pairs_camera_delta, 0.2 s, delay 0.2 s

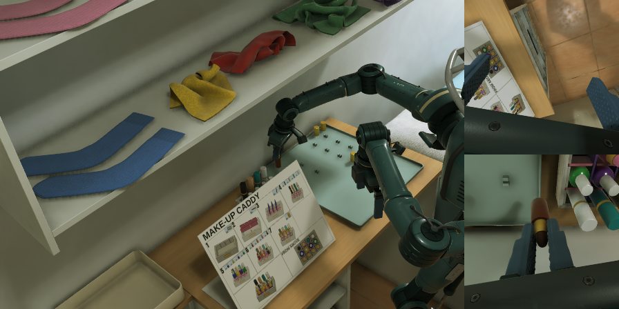R 159 -1 1977, -10 70 70, -51 57 -64, 14. L 361 117 1480, 12 79 61, 19 58 -79, 110. Base. Camera 1362, -12 -79 -61

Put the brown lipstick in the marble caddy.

R: position x=-7 y=+48 z=-53 rotation rx=-0.9 ry=-5.1 rz=-4.4 grip=-14 | L: position x=+0 y=+0 z=+0 | base forward=+0 left=+0 turn_left=+0.0
